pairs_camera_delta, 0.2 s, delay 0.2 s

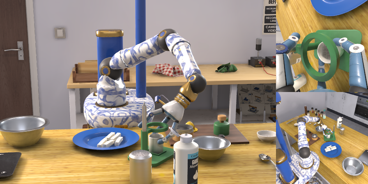R 60 159 1690, -64 76 -7, 68 61 40, 79, tips 0 -66 149, 34 18 148, -34 18 148. Base. Camera 641, -1 -97 -24

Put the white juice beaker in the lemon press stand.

position x=+9 y=-5 z=+3 grip=+5 thumb thumb_x=+0 thumb_y=-3 thumb_z=+0 index index_x=+3 index_y=+1 index_z=+0 middle middle_x=-2 middle_y=+1 middle_z=+0
